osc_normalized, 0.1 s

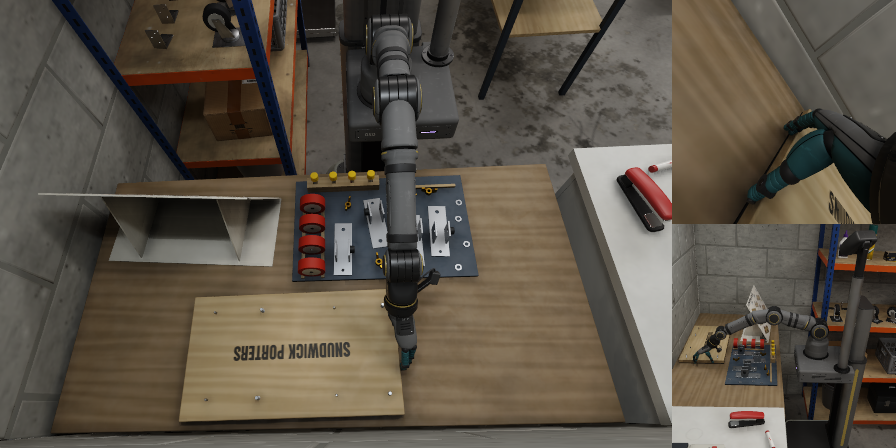R 709 -1 19, 1 -9 -100, 99 10 0, 81, tips 16 -11 103, 18 89 104, 6 90 105. Base. Camera 850 -97 890, -44 -4 -90, 1 100 -5

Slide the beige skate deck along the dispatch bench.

[0.001, -0.074, 0.003, 0.000, 0.000, 0.000, -1.00, 0.000, 0.000, 0.000, 0.000, 0.000, 0.000, -0.007, -0.002, -0.002, 0.000, 0.000, 0.000]
